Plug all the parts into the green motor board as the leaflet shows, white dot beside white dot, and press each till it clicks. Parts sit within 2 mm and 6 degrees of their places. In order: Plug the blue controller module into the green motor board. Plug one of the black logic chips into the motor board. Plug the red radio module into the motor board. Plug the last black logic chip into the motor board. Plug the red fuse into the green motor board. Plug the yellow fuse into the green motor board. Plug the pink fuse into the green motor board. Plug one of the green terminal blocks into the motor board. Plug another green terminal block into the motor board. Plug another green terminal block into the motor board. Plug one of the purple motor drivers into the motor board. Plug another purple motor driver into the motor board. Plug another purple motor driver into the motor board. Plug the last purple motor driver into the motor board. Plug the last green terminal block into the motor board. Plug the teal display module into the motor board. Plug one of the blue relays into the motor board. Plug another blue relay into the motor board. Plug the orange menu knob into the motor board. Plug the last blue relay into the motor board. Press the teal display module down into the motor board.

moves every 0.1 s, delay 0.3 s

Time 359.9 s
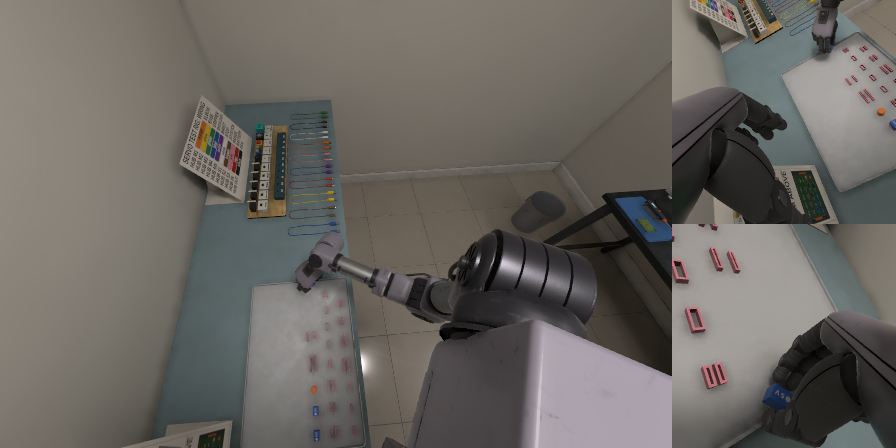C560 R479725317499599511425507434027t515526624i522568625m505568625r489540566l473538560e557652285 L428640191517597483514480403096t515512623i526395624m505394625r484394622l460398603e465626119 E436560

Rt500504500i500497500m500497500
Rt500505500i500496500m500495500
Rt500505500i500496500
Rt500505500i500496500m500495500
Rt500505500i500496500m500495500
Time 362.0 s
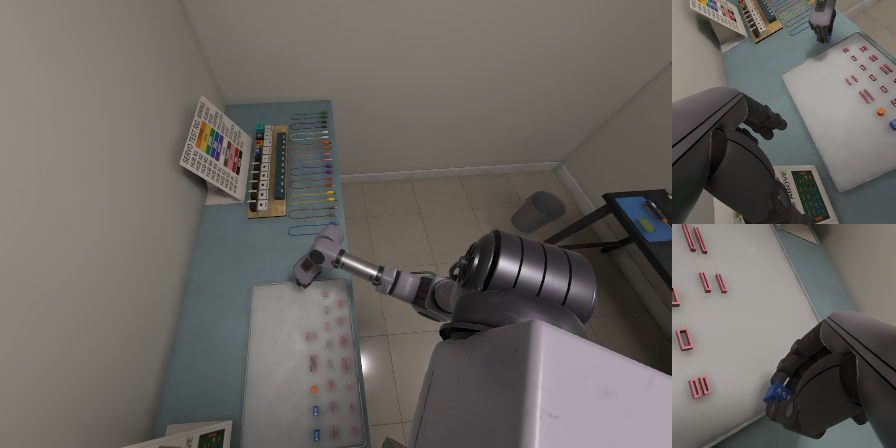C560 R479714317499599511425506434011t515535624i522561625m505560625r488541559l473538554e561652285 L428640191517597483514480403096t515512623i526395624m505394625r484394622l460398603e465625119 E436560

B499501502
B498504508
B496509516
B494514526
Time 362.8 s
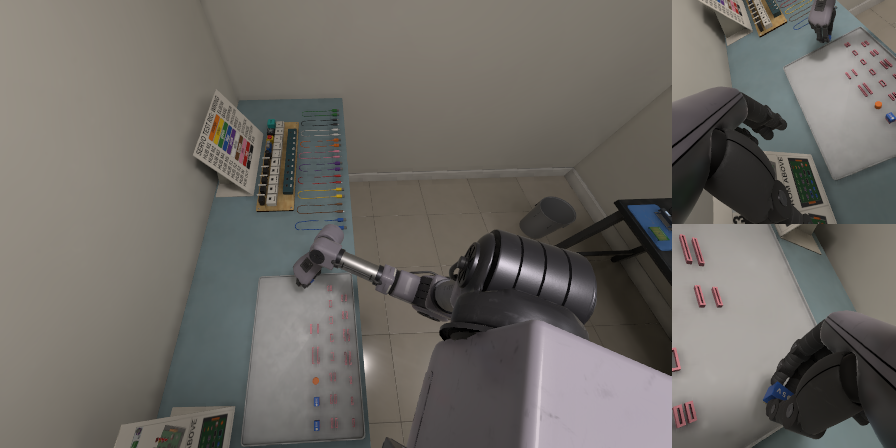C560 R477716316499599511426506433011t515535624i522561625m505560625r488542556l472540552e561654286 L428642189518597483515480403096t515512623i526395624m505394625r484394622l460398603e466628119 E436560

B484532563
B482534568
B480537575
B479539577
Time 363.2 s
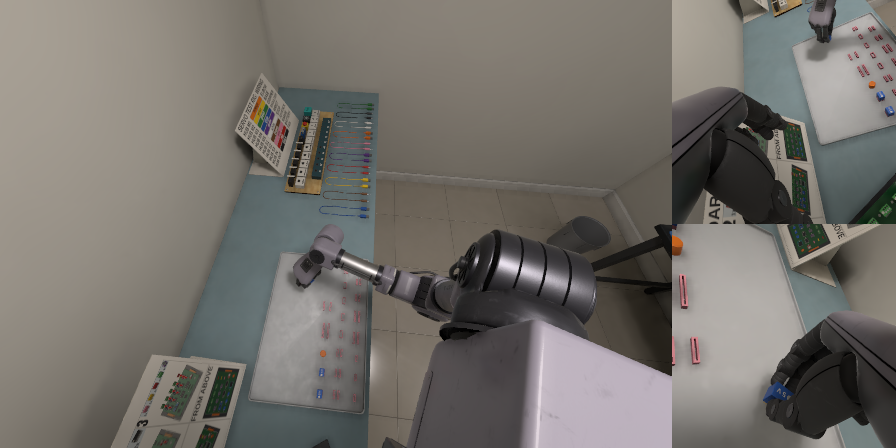C560 R477712313499599511427506432011t515535624i522561625m505560625r488542556l472540552e561650285 L429639186518597483516480403096t515512623i526395624m505394625r484394622l460398603e467624117 E436560

B478540579
B478542582
B477542584
B477543586
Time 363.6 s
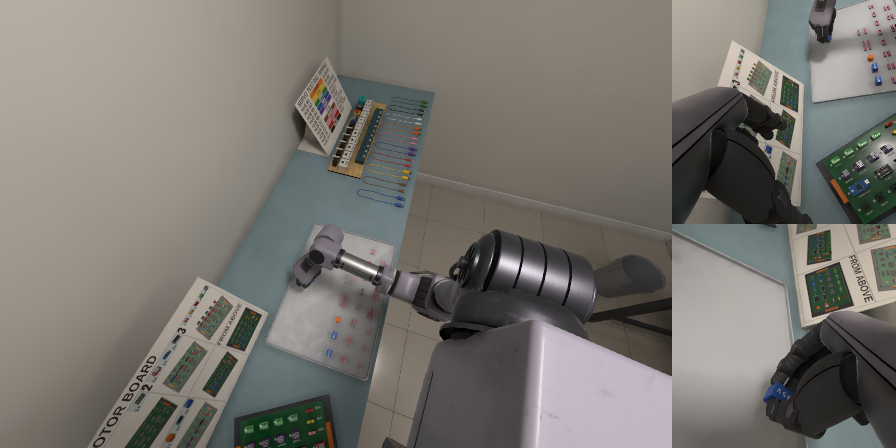C560 R479716316499599511428507431011t515535624i522561625m505560625r488542556l472540552e565654289 L434642188518597484517481403096t515512623i526395624m505394625r484394622l460398603e471628121 E436560

B477542584
B478541581
B478540579
B480538575
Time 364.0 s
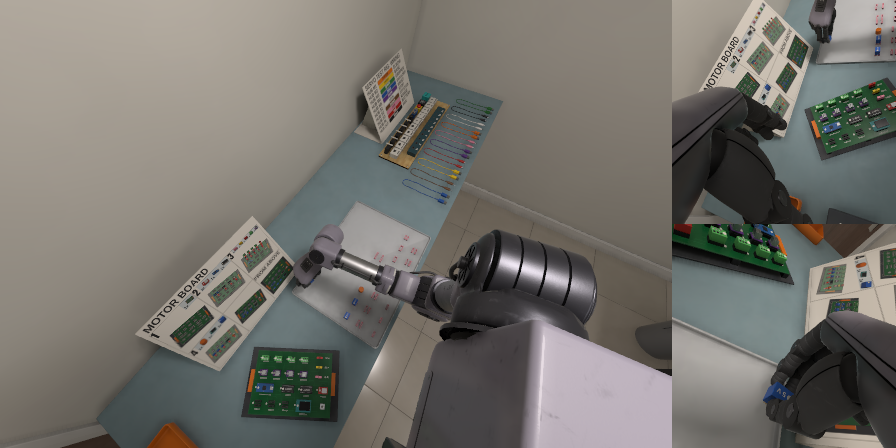C561 R475715311499599511428507431011t515535624i522561625m505560625r488542556l472540552e561654285 L430642183518597484517480403096t515512623i526395624m505394625r484394622l460398603e467627117 E436560

B481536572
B483534566
B484531561
B486527554
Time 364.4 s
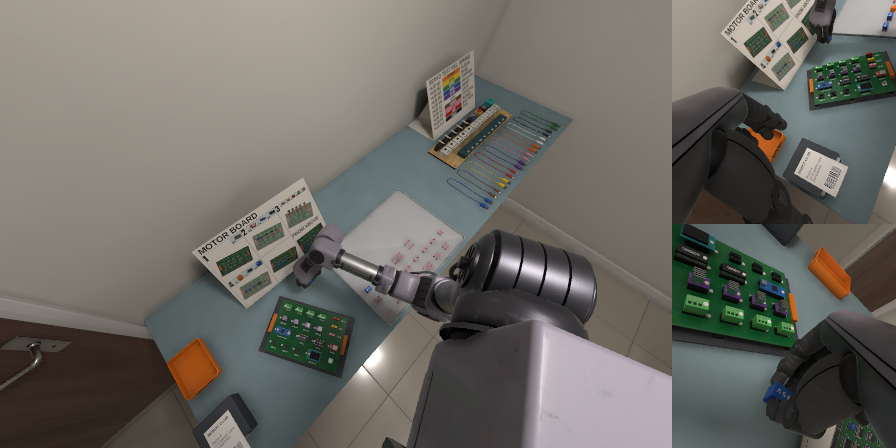C561 R483713316499599511425507435011t515535624i522561625m505560625r488542556l472540552e565651284 L431640191517597483513481403096t515512623i526395624m505394625r484394622l460398603e468625118 E436560

B488523546
B490520539
B493516531
B495512523
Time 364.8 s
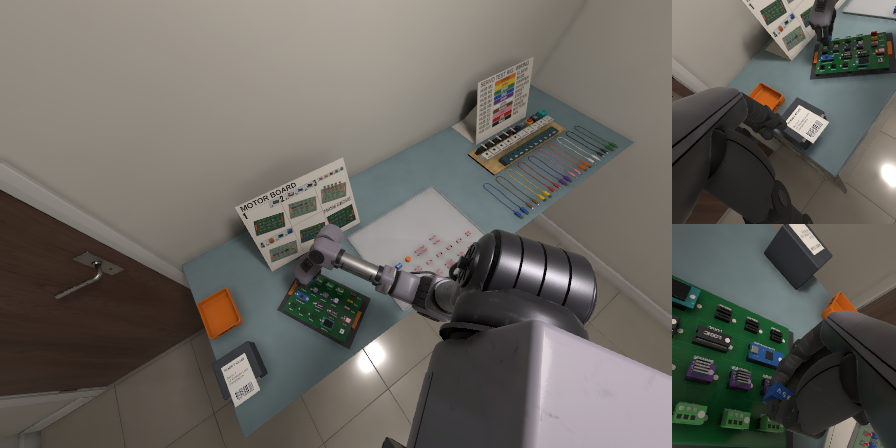C560 R476715317499599511427507432011t515535624i522561625m505560625r488542556l472540552e560653289 L428641190518597483516481403096t515512623i526395624m505394625r484394622l460398603e465627121 E436560

B497508514
hold
hold
hold
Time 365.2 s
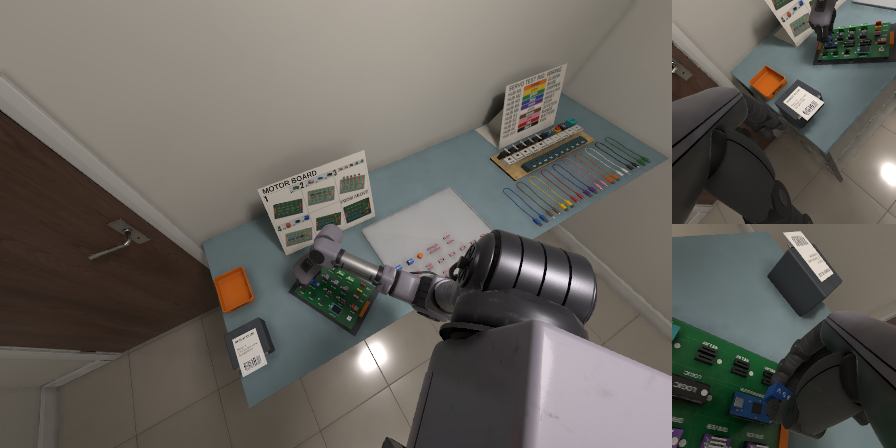C560 R473711316499599511426507433011t515535624i522561625m505560625r488542556l472540552e555649286 L423638190518597483514480403096t515512623i526395624m505394625r484394622l460398603e461623119 E436560

hold
hold
hold
hold
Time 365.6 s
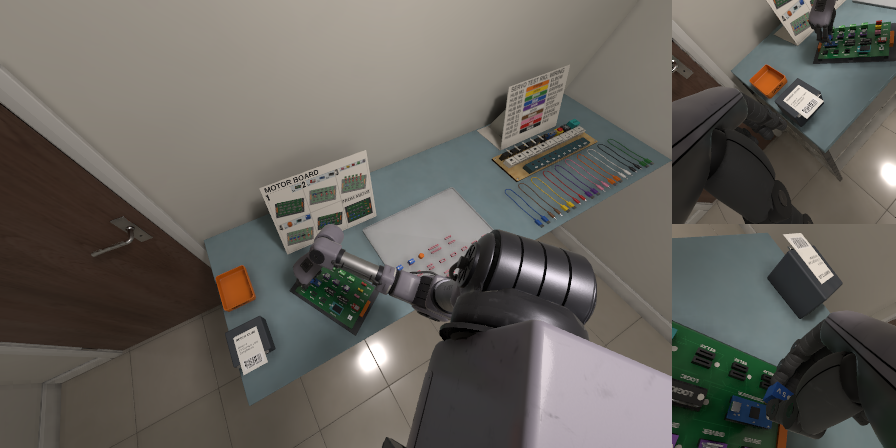C560 R474713317499599511424507435011t515535624i522561625m505560625r488542556l472540552e556651285 L422639192517597483512480403096t515512623i526395624m505394625r484394622l460398603e458625119 E436560

R501500496499497500500
R503500491497493500500
R504500484495487499500
R506500479493482498500t503519493i499489496r500501500l500501499
R505503481493484498500
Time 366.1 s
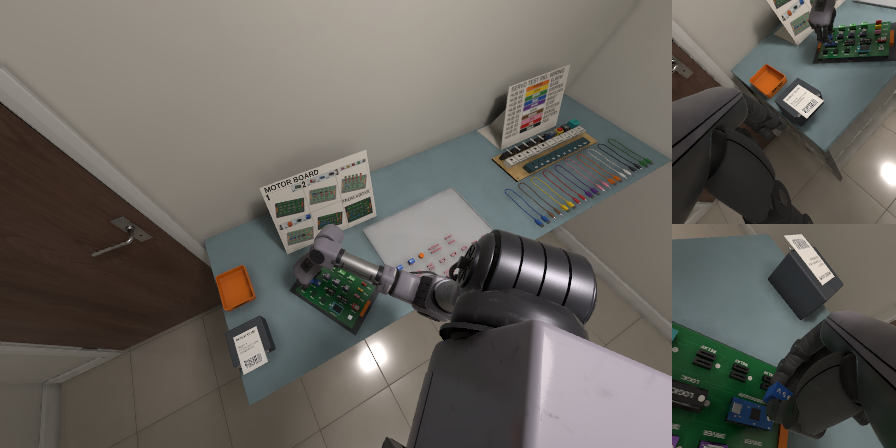C560 R474713316499599510426506434011t515535624i522561625m505560625r488542556l472540552e556651285 L422639192517597482512480403096t515512623i526395624m505394625r484394622l460398603e458625119 E436560

R504505487495490498500
R502504494498495499500
hold
hold
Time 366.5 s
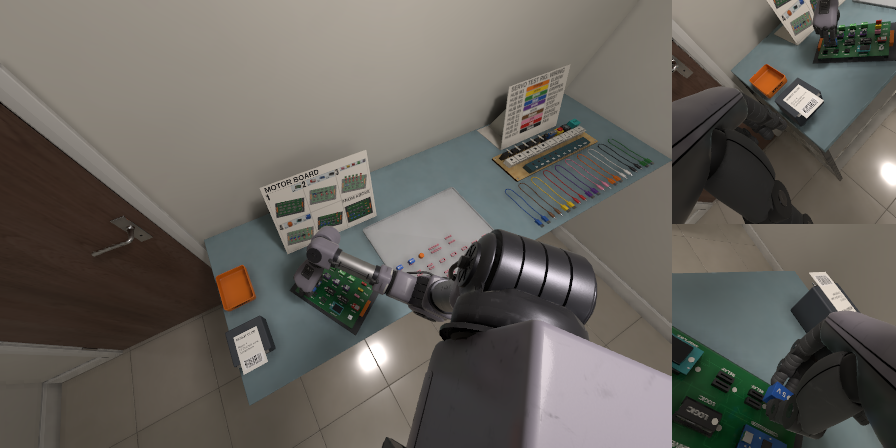C560 R476713309499600503439502420011t515535624i522561625m505560625r488543556l472540551e553651285 L422639192517597482512480403096t515512623i526395624m505394625r484394622l460398603e458625119 E436560

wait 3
R500500501
hold
hold
R500501500
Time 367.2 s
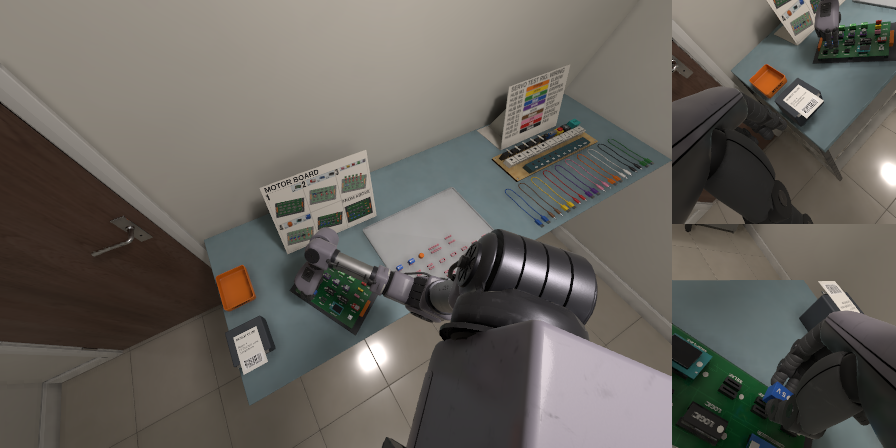C560 R477714307500600500445500417011t516535624i522561625m505560625r488543556l472540551e552651284 L422639192517597482512480403096t515512623i526395624m505394625r484394622l460398603e458625119 E436560

hold
R500501500499499500500t502522491i499487495m500488494
R499505501495497498500t503527489i499485494m500486493
R498510503491495496500t503527488
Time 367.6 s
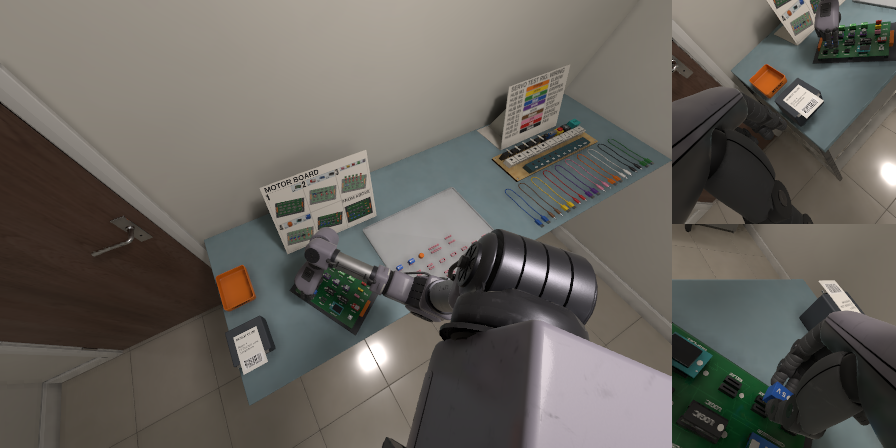C560 R477715307500600500445500417011t516535624i522561625m505560625r488543556l472540551e552651285 L422639192517597482512480403096t515512623i526395624m505394625r484394622l460398603e458625119 E436560

R496509503490496494500t503528488
R496507502492499492500
R498505501496500494500
R499503501
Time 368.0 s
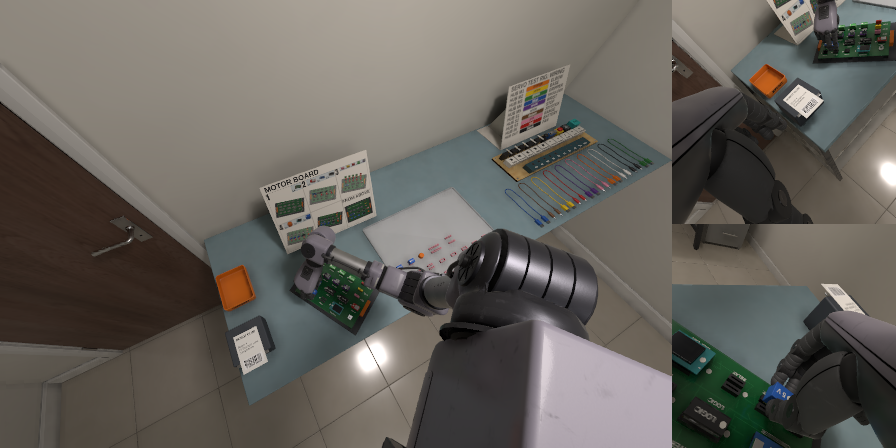C560 R476717308504600491449495414010t515535624i522560625m505560625r488543556l472540551e548651288 L422639192517597482512480403096t515512623i526395624m505394625r484394622l460398603e458625119 E436560

R499502501
R499502501
R499502501
R499503501501500501500
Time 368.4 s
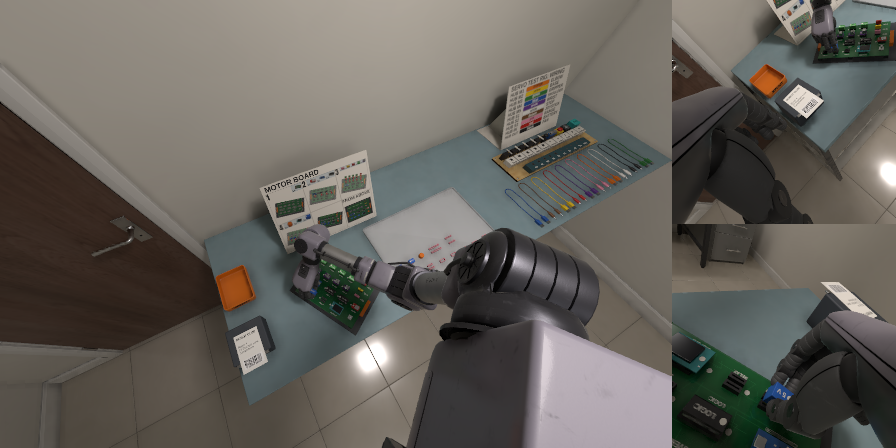C560 R476719308511598486449493414010t515535624i522560625m505560625r488543556l472540551e541650291 L422639192517597482512480403096t515512623i526395624m505394625r484394622l460398603e458625119 E436560

R501504500504500505500
R503505498507500510500
R504505497507500511500
R504504498506500510500
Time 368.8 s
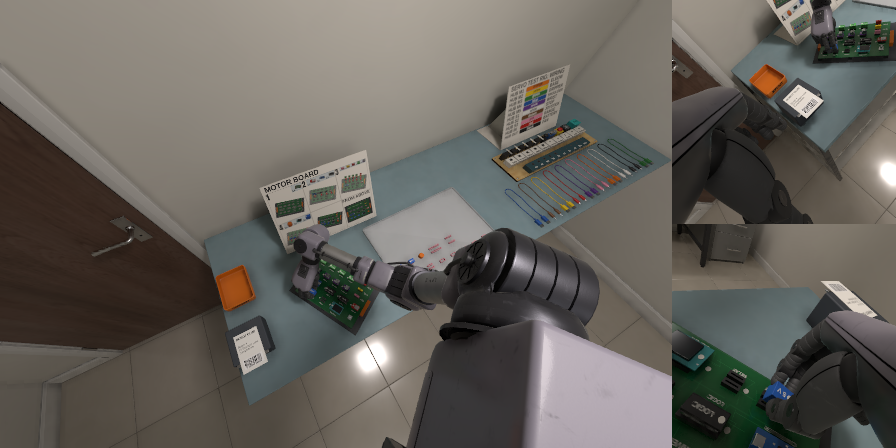C560 R475720308510599487449494414010t515535624i522561625m505560625r488543556l472540551e540650291 L422640192517597482512480403096t515512623i526395624m505394625r484394622l460398603e458625119 E436560

R502504499504500506500
hold
hold
R501507500
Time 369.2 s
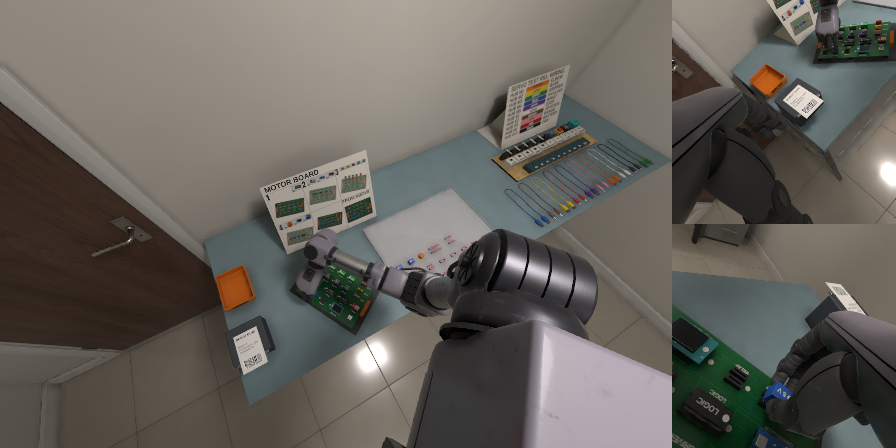C560 R476720307496600496450494414010t515535624i522561625m505560625r488543556l472540551e549651287 L422640192517597483512480403096t515512623i526395624m505394625r484394622l460398603e458625119 E436560

R501510500
R501512500t503529487i499486495
R501511499
R501509500
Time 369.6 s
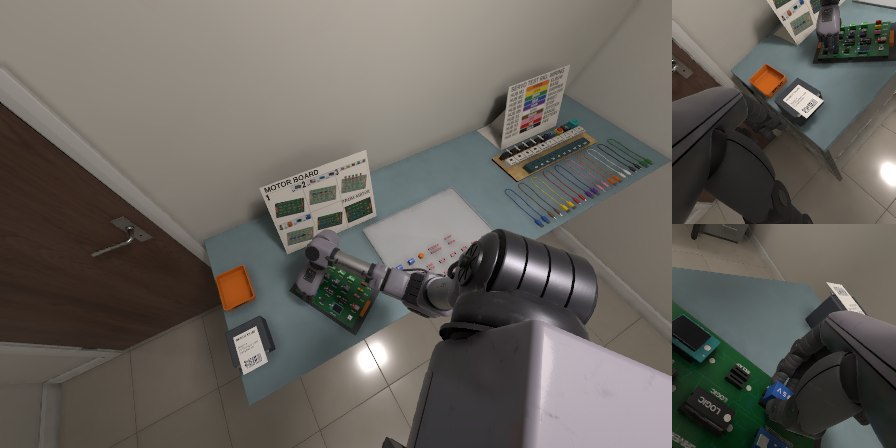C560 R476720307495600497450494414010t515535624i522560625m505560624r488543556l472540551e550651287 L422640192517597482512480403096t515512623i526395624m505394625r484394622l460398603e458625119 E436560

hold
R501505499
R501501499
R500499500
R500498500
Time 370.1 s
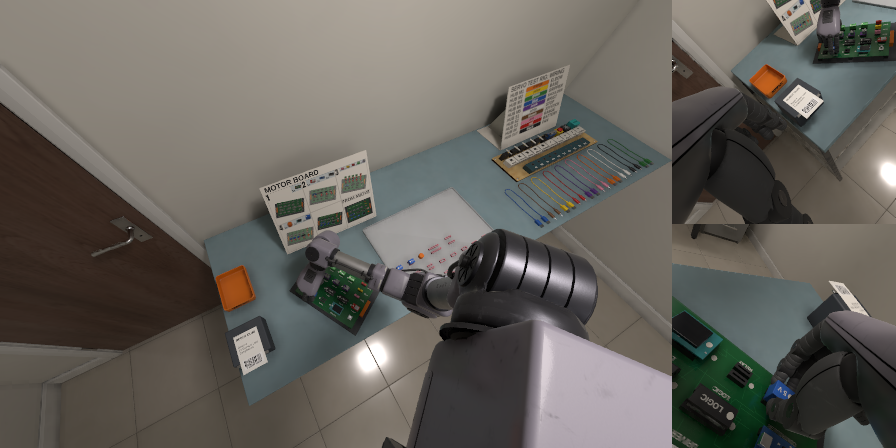C560 R476721307495600497450494414010t515536624i522561625m505560624r488543556l472540551e550651287 L422640192517597483512480403096t515512623i526395624m505394625r484394622l460398603e458625119 E436560

R500498500
R500498500
hold
hold
R500500500t502515495i499493498m500493497
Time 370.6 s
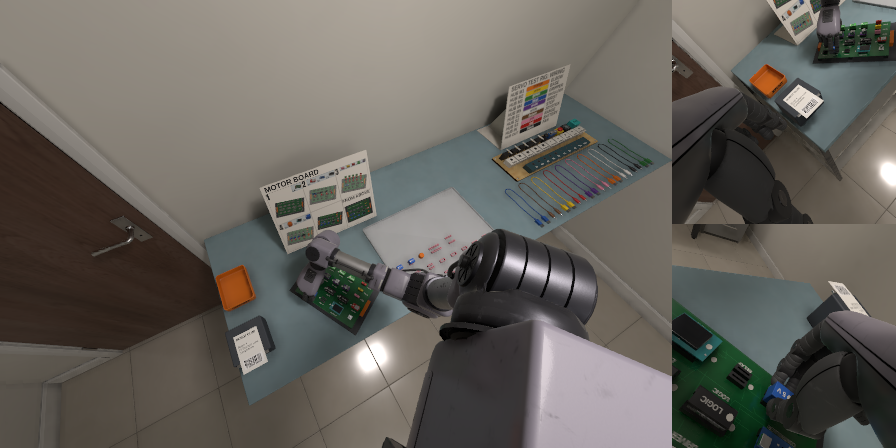C560 R477721307495600497450495414010t515536624i522561625m505560625r488543556l472540551e550651287 L422639192517597482512480403096t515512623i526395624m505394625r484394622l460398603e458625119 E436560

R500501500t501500500i500499500m500499500
Rt500499500i500501500m500501500
R500500500
R501498500t500500499i500501500m500501500
R501496500i500501500m500501500
R500492500t500496500i500505500m500505500
R501489501t500492500i501506500m500506500r500498504l500499504
R508484503500498500500r500497506
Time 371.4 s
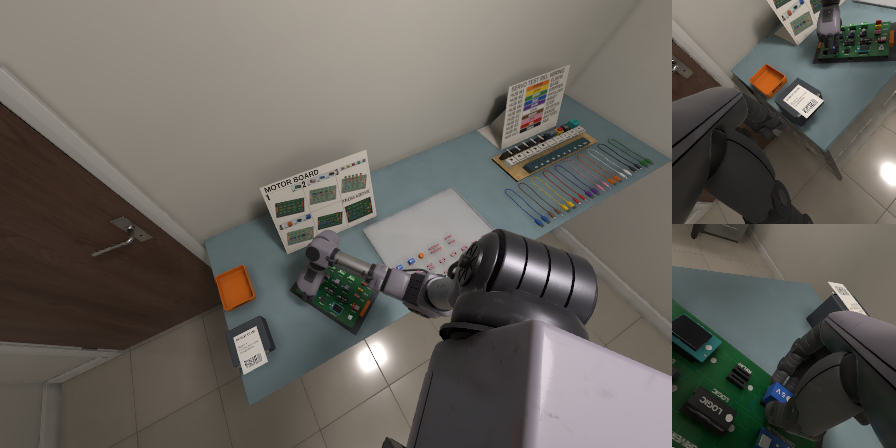C560 R477721307495600497450495414015t515533624i522563625m505562625r488543556l472540551e550651287 L422639192517597482512480403096t515512623i526395624m505394625r484394622l460398603e458625119 E436560

R519480506500494500500t500496500i500502500m500502500r500497507l500499504
R535484511500488499500i500499500r500499506l500499504
R548490516500483499500r500500504l500499504
R556496518500481499500l500499504
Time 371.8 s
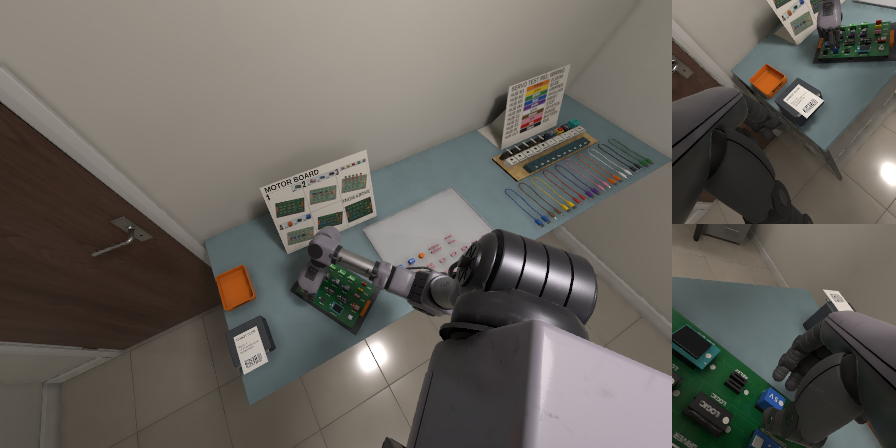C560 R479715308495600497452495413028t515526624i522569625m505568625r489541560l472539554e553651288 L422639192517597482512480403096t515512623i526395624m505394625r484394622l460398603e458625119 E436560

R559499519501480499500r500500501l500499502
R559501519501480499500
R558501519501480499500
R558500519501480499500
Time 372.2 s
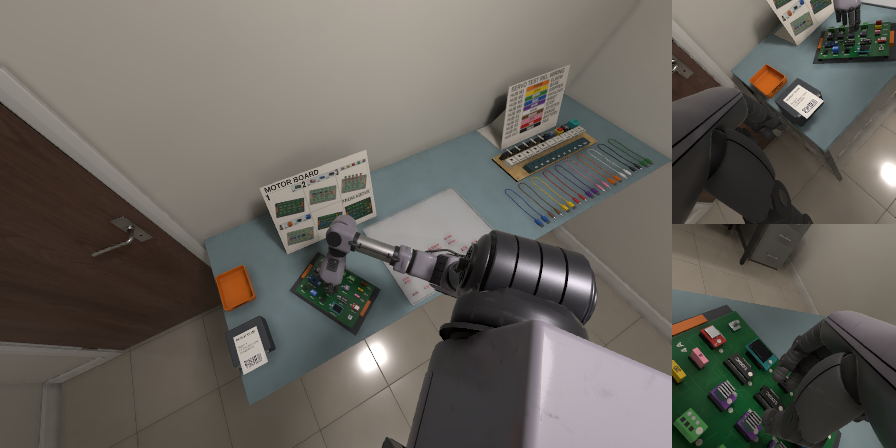C560 R499711314497600497474496403027t515526624i522568625m505568625r489540565l473538559e567646297 L422639192517597483512480403096t515512623i526395624m505394625r484394622l460398603e458625119 E436560

R558500520501479499500
R558500519501480499500
R557501518501481499500
R556504518501481499500
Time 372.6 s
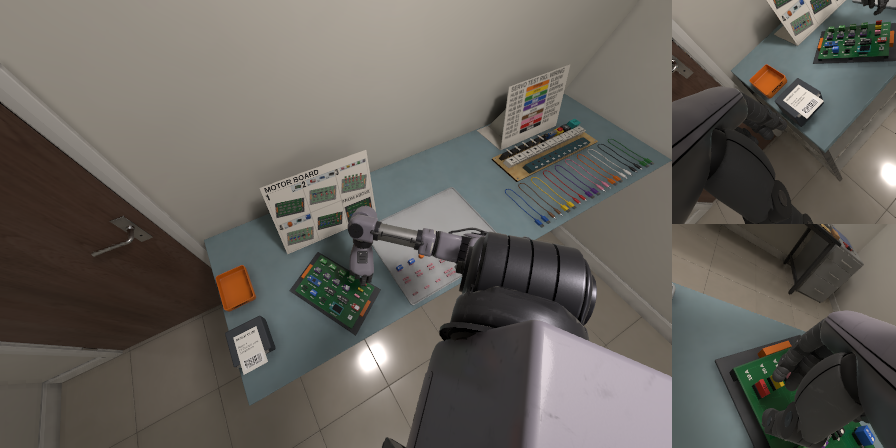C560 R524711322498600498504498400027t515526624i522568625m505568625r489540566l473538559e582636307 L422639192517597483512480403096t515512623i526395624m505394625r484394622l460398603e458625119 E436560

R553507517501481499500
R541511513501486499500
R527515509501491499500
R512519504
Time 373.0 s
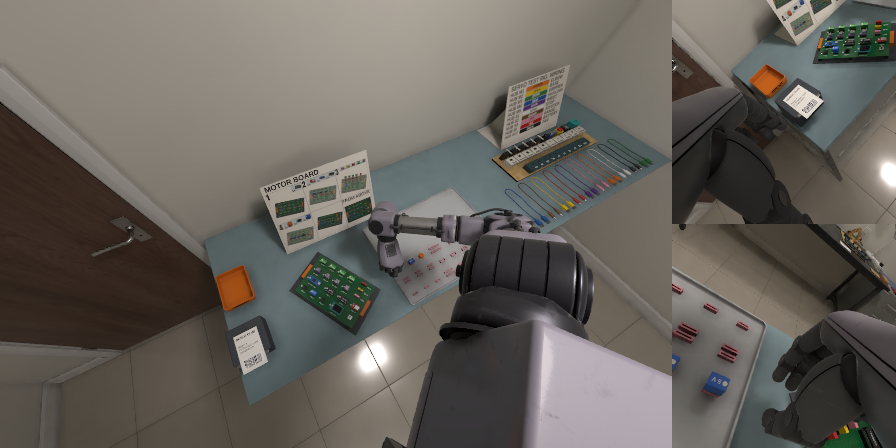C560 R549712330499600499532500405027t515526624i522568625m505568625r489540566l473538559e594624314 L422639192517597483512480403096t515512623i526395624m505394625r484394622l460398603e458625119 E436560

R502519501
R499512499
hold
R500500501500499500500
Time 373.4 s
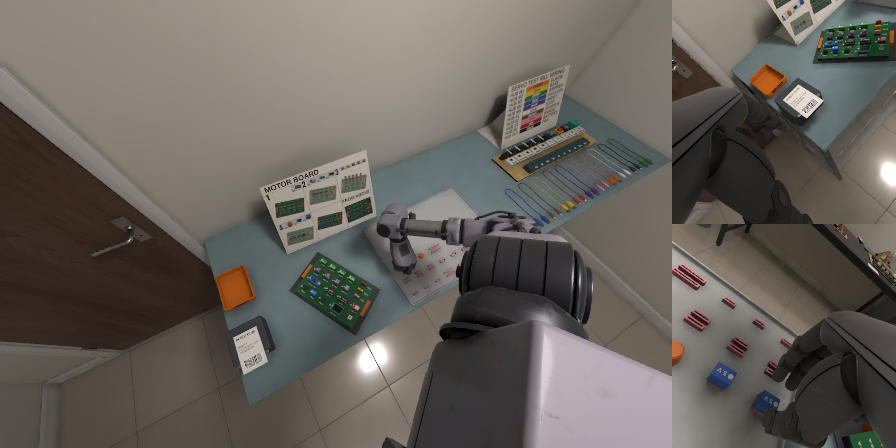C560 R559719333500600500543500410027t515526624i522568625m505568625r489540566l473538559e595624312 L422639192517597482512480403096t515512623i526395624m505394625r484394622l460398603e458625119 E436560

hold
hold
R500500498
R501501497501499500500
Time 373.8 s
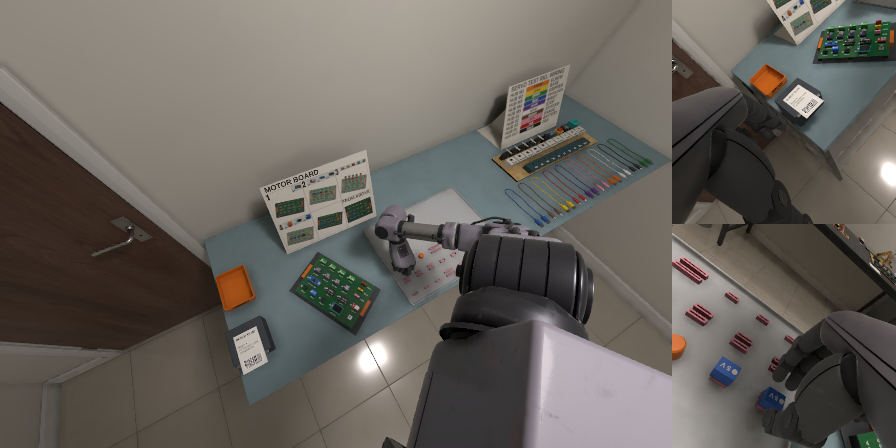C560 R559720333500600500543500410027t515526624i522568625m505568625r489540566l473538559e593627310 L422639192517597482512480403096t515512623i526395624m505394625r484394622l460398603e458625119 E436560

R501503497501498500500
R500505497
R500508499
R500510500
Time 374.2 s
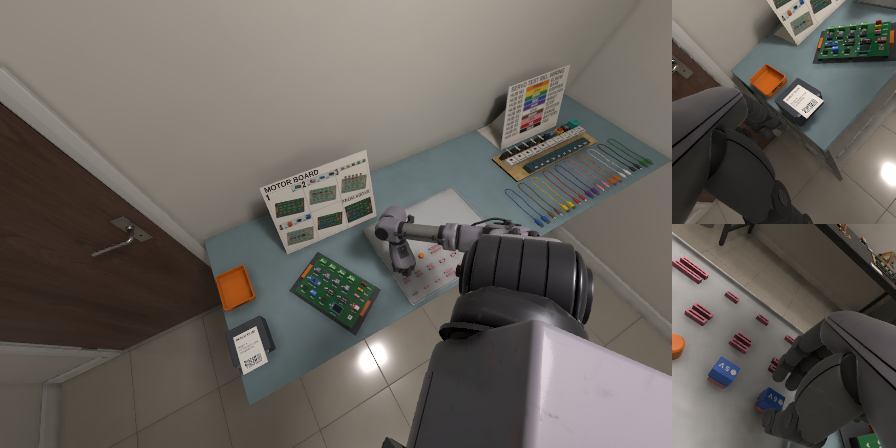C560 R559721332500600500544500410027t515526624i522568625m505568625r489540566l473538559e594627309 L422639192517597482512480403096t515512623i526395624m505394625r484394622l460398603e458625119 E436560

R500509500
R500505500
hold
hold
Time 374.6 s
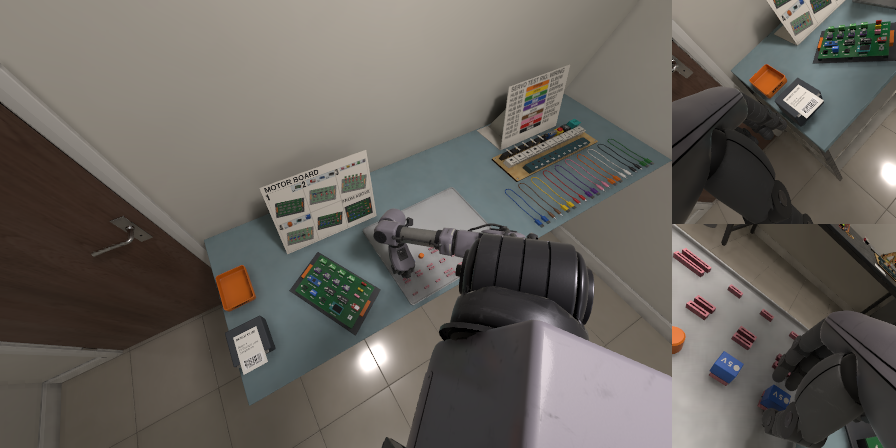C560 R559724332500600500545500411027t515526624i522568625m505568625r489540566l473538559e592630307 L422639192517597482512480403096t515512623i526395624m505394625r484394622l460398603e458625119 E436560

hold
Rt500502501i500497500m500496500
Rt500503501i500495500m500495500
Rt500504500m500495500
Rt500505500i500495500m500495500
Rt500505500i500495500m500495500
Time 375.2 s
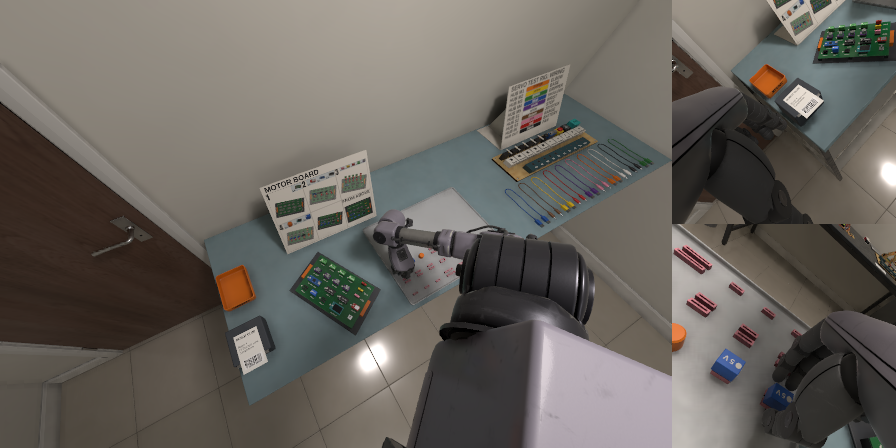C560 R559725332500600500545500411026t515526624i522567625m505567625r489540566l473538559e591631306 L422639192517597482512480403096t515512623i526395624m505394625r484394622l460398603e458625119 E436560

Rt500504500i500495500m500495500
Rt500505500i499495500m500499500
Rt500508498i500497499m500496498
Rt501515495i499493497m500493496r500500497l500500498
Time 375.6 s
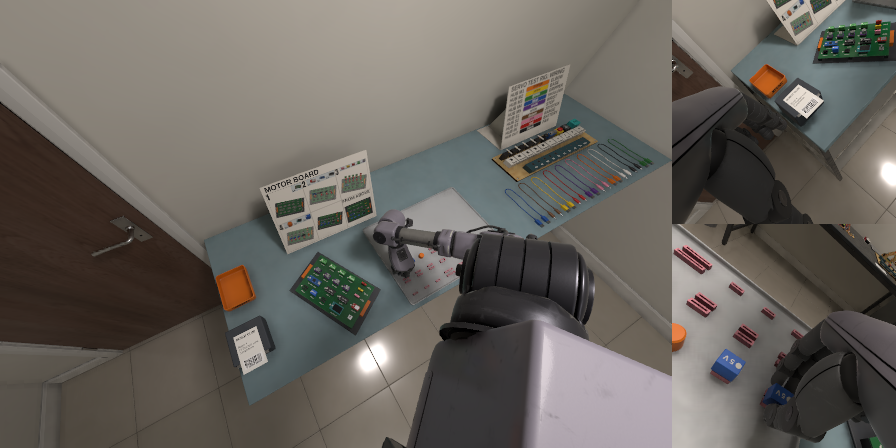C560 R559725332500600501545500411015t515531625i522561625m505561626r489540566l473538559e591631306 L422639192517597482512480403096t515512623i526395624m505394625r484394622l460398603e458625119 E436560

Rt502521491i499490495m500489494
R500499500i499489496m500490495r500500497l500500497
R500497500t502521492i499488496m500489495r500500497
R500495500m500489496l500500498
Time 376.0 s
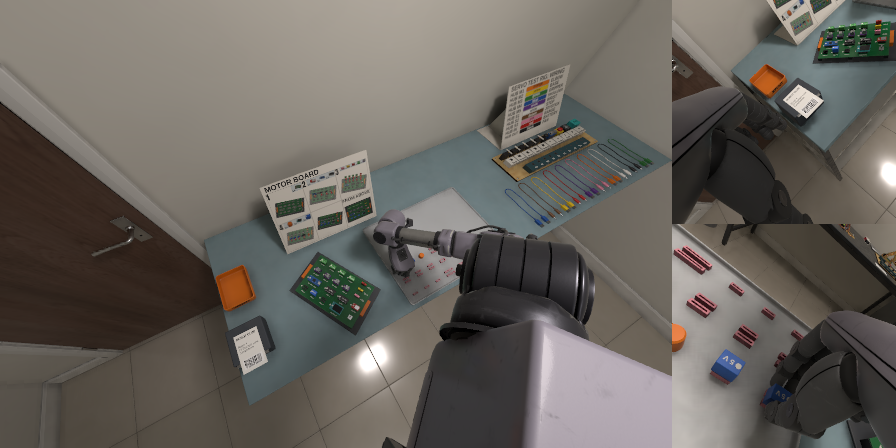C560 R559725332500600501545500411012t515533625i522560626m505560626r489540566l473538559e591631306 L422639192517597482512480403096t515512623i526395624m505394625r484394622l460398603e458625119 E436560

R500493500r500500497l500500498
R500494500
Rt503521493r500501497l500501498
hold
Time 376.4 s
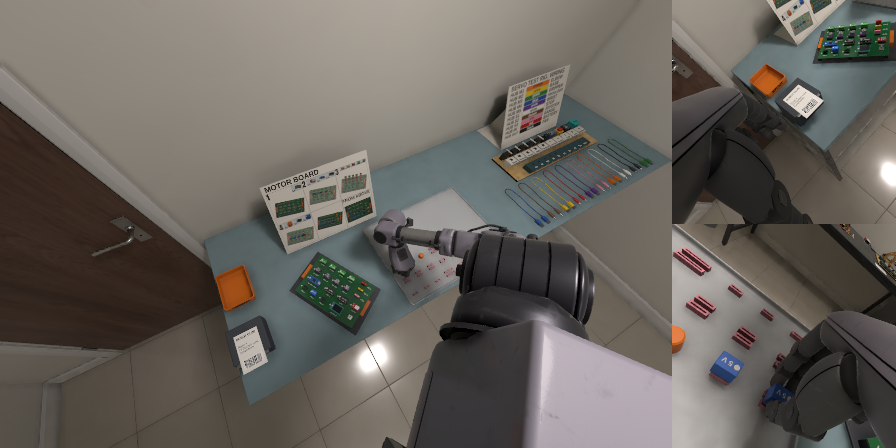C560 R559724332500600501545501411011t515534624i522559625m505559625r489540561l473538556e592630307 L422639192517597482512480403096t515512623i526395624m505394625r484394622l460398603e458625119 E436560

Rr500501498l500501498
hold
R500493500r500501499l500501498
R500481500
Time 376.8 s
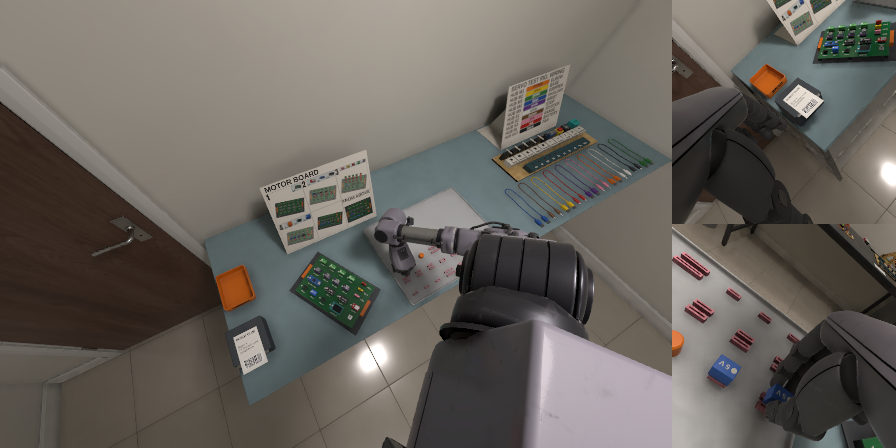C560 R559722331500600501545501411011t515533624i522559625m505559625r488541558l473539554e593629308 L422639192517597482512480403096t515512623i526395624m505394625r484394622l460398603e458625119 E436560

R496474499500502500500
R487474495499505500500
R472480488499511500500
R456487481499518500500
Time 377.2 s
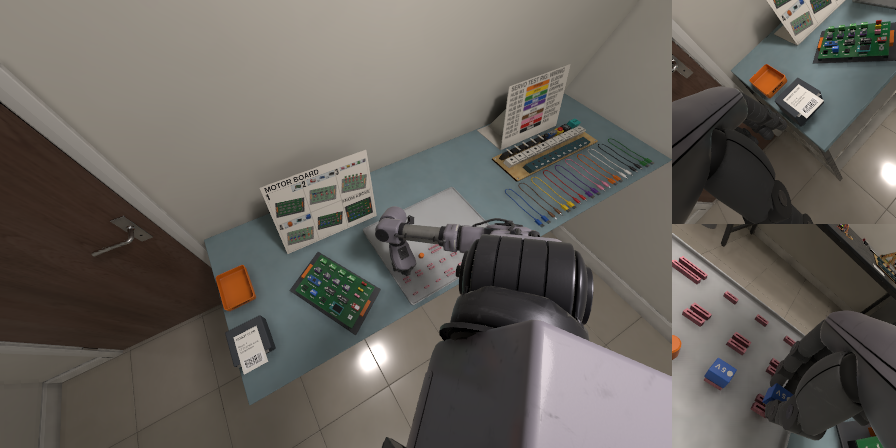C560 R559719331500600501545501411011t515533624i522559625m505559625r488542557l472539551e595626310 L422639192517597482512480403096t515512623i526395624m505394625r484394622l460398603e458625119 E436560

R445493475499523500500
R440497473500525500500
R438499473500526500500
R438501474500526501500
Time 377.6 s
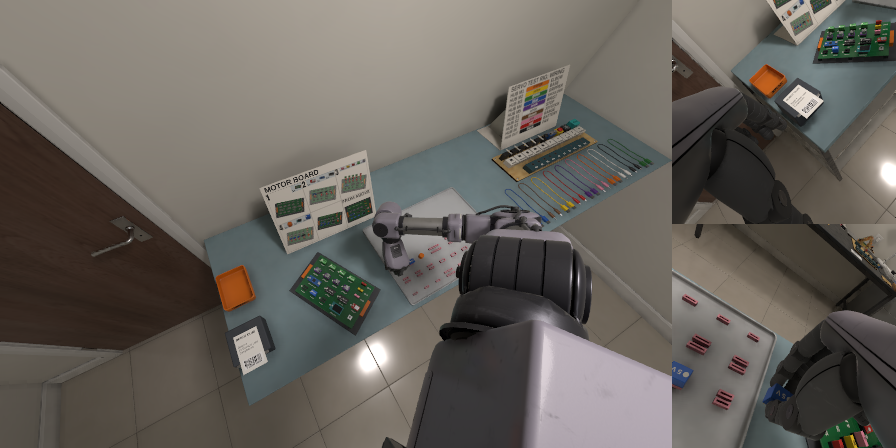C560 R547710327500600500530500405011t515533624i522559625m505559625r488542556l472540551e596622314 L422640192517597482512480403096t515512623i526395624m505394625r484394622l460398603e458625119 E436560

R439500474500525501500
R438500473500526501500
R438502473500526500500
R441505474500525500500
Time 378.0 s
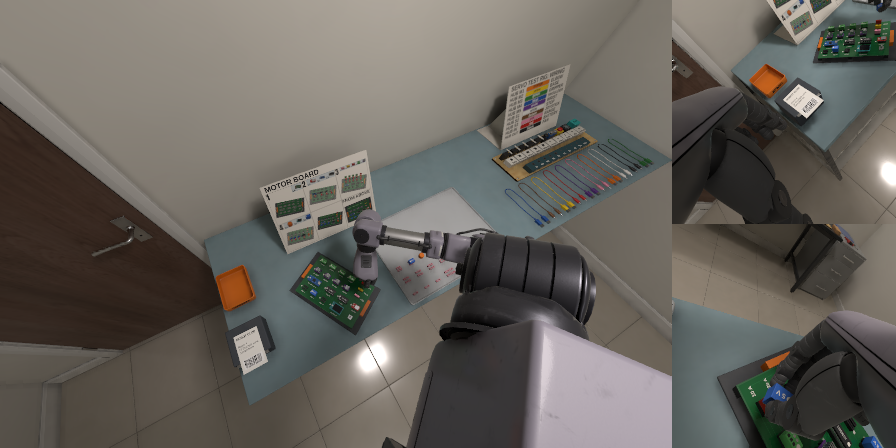C560 R521709316501600500493500400011t515533624i522559625m505559625r488542556l472540551e585636304 L422639192517597482512480403096t515512623i526395624m505394625r484394622l460398603e458625119 E436560

R450508478500521501500
R465512485500514501500
R481512492501508500500
R493506496501504500500
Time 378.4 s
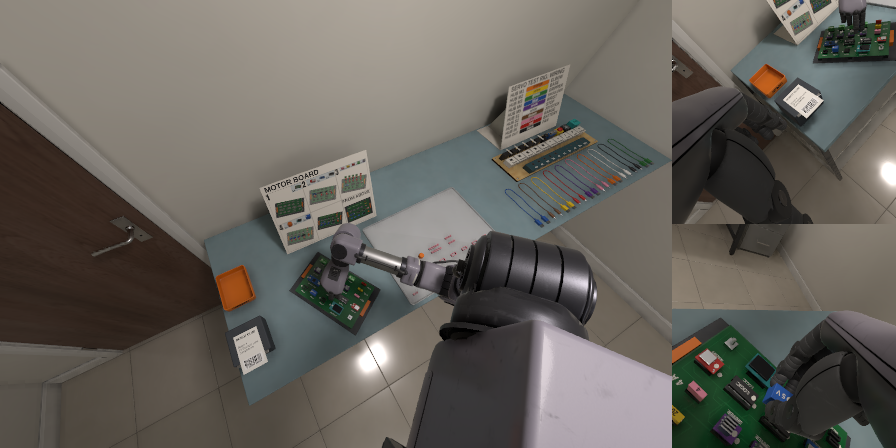C560 R495711305501600500457500410011t515533624i522559625m505559625r488542556l472540551e569648288 L422639192517597482512480403096t515512623i526395624m505394625r484394622l460398603e458625119 E436560

R499502499
hold
hold
R499505502496498497500t503528488i499485494m500486493r500501499l500501500
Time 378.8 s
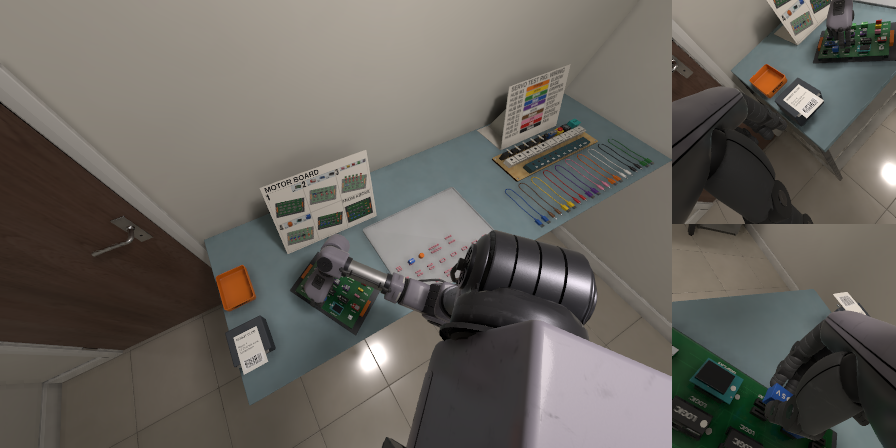C560 R485714301501600500444500417011t515533624i522559625m505559625r488542556l472540551e561651280 L422639192517597482512480403096t515512623i526395624m505394625r484394622l460398603e458625119 E436560

R499511503493496493500t504530487i499484493m500485492
R496510505492497491500
R496507502493499491500
R498505501496500494500
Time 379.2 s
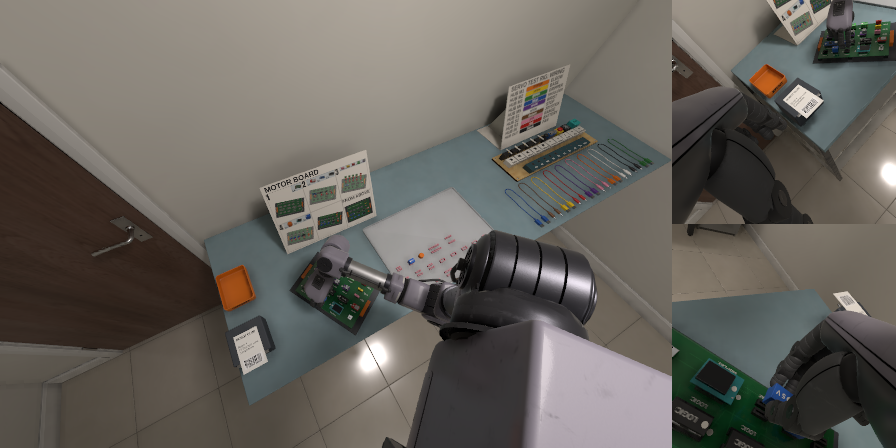C560 R485716301502600498445499417010t515534624i522559625m505559625r488542556l472540551e560651281 L422640191517597482512480403096t515512623i526395624m505394625r484394622l460398603e458625119 E436560

R499503500
R500502501500500499500
R499502501
R498502501
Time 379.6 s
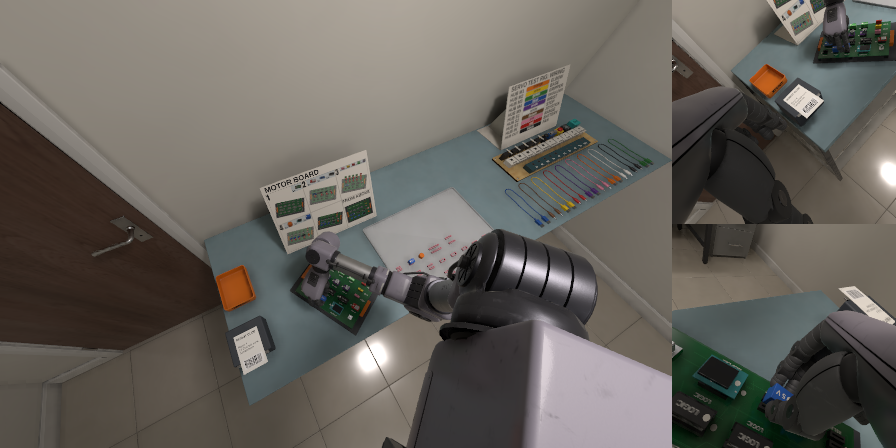C560 R484719302513598488447497416010t515534624i521559625m505558625r488543556l472541551e551651285 L422639192517597482512480403096t515512623i526395624m505394625r484394622l460398603e458625119 E436560

R499503501501500501500
R501503500504500506500
R503504498507500510500
R505504497507500511500
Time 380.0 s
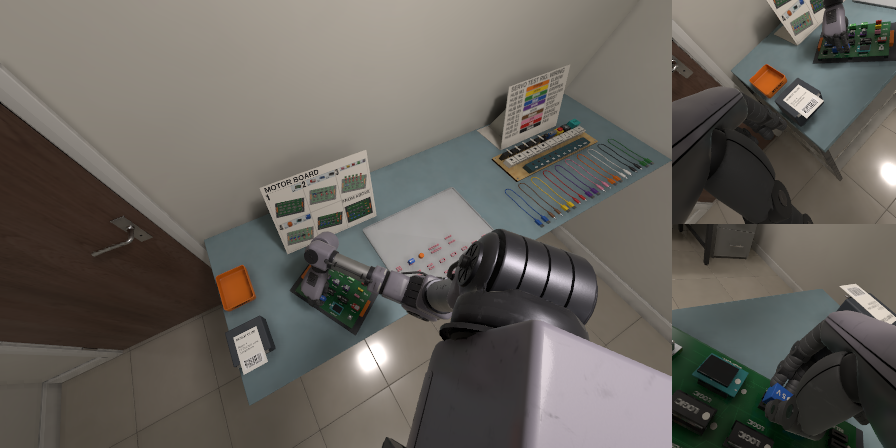C560 R484720302514598488447498416010t515534624i521559625m505558625r488543556l472541551e549651285 L422639192517597482512480403096t515512623i526395624m505394625r484394622l460398603e458625119 E436560

R504504498506500510500
R503503499504500506500
hold
hold
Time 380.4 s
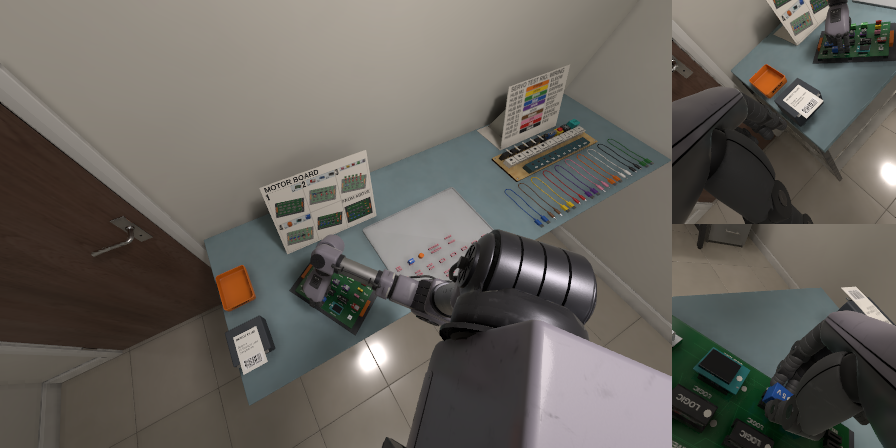C560 R484720302505600495447498415010t516534624i521559625m505558625r488543556l472541551e556651282 L422640192517597482512480403096t515512623i526395624m505394625r484394622l460398603e458625119 E436560

R501503500
hold
R501506500
R501510500
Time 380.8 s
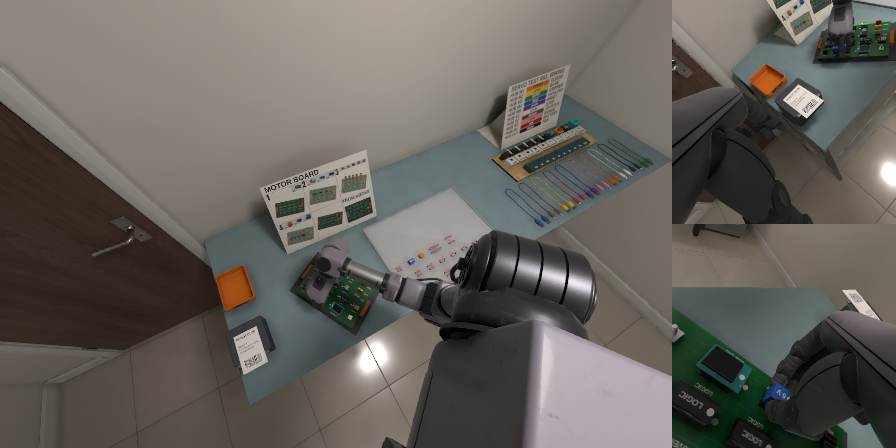C560 R485720301498600499447498415010t516534624i522559625m505558625r488543556l472541551e559651281 L422639192517597482512480403096t515512623i526395624m505394625r484394622l460398603e458625119 E436560

R501511499
R501511499
hold
hold
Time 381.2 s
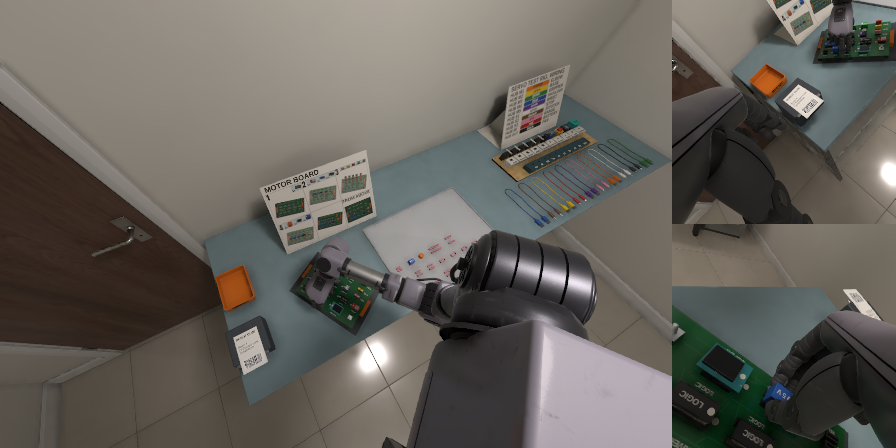C560 R485721301498600499447498415010t516534624i522559625m505558625r488543556l472541551e559651280 L422639192517597482512480403096t515512623i526395624m505394625r484394622l460398603e458625119 E436560

R502505500
R502501500
R501499500
R501498500
R501498500
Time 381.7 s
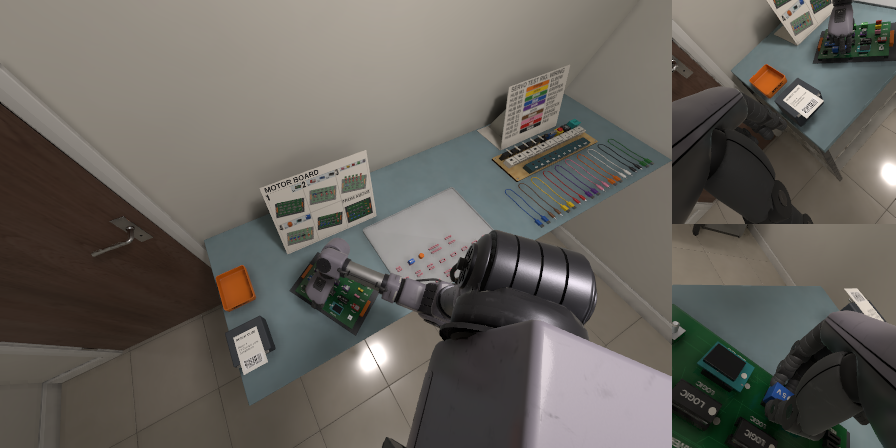C560 R485721301498600499447498415010t516534624i522559625m505558625r488543556l472541551e559651280 L422640192517597482512480403096t515512623i526395624m505394625r484394622l460398603e459625119 E436560

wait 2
R501500500t501516495i499492498m500492497
R501502500t501500500i500499500m500499500
R501501500t500499500i500501500m500501500
R501500500
R501498500t500500499i500501499m500501499
R501496500t500499500
